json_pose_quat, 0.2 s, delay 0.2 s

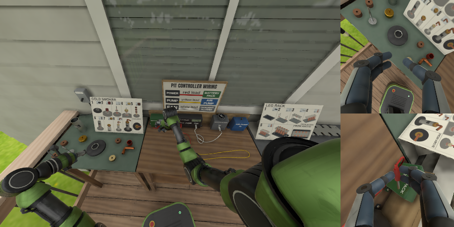R 660 -100 107, 54 43 -72, 60 40 69, 9, tips 0 -13 144, 12 13 146, -12 13 146. L 498 369 231, 57 8 -82, 30 -95 12, 23, tips 0 20 145, 12 -20 147, -12 -20 147. Base. Head -17 46. Camera 111 -23 824, 66 -21 -72, -30 -95 0
{"right": {"position": [0.660, -0.100, 0.107], "rotation": [0.153, 0.429, 0.823, 0.341], "gripper": 0.009, "thumb": [0.000, -0.013, 0.144], "index": [0.012, 0.013, 0.146], "middle": [-0.012, 0.013, 0.146]}, "left": {"position": [0.498, 0.369, 0.231], "rotation": [0.009, 0.938, 0.165, 0.303], "gripper": 0.023, "thumb": [0.000, 0.020, 0.145], "index": [0.012, -0.020, 0.147], "middle": [-0.012, -0.020, 0.147]}, "base": [0.000, 0.000, 0.000], "head": [-0.302, 0.801]}

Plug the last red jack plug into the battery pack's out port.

{"right": {"position": [0.668, -0.084, 0.083], "rotation": [0.094, 0.286, 0.907, 0.294], "gripper": 0.000, "thumb": [0.000, -0.008, 0.142], "index": [0.012, 0.008, 0.144], "middle": [-0.012, 0.007, 0.144]}, "left": {"thumb": [0.000, 0.021, 0.145], "index": [0.012, -0.020, 0.146], "middle": [-0.012, -0.020, 0.146]}}
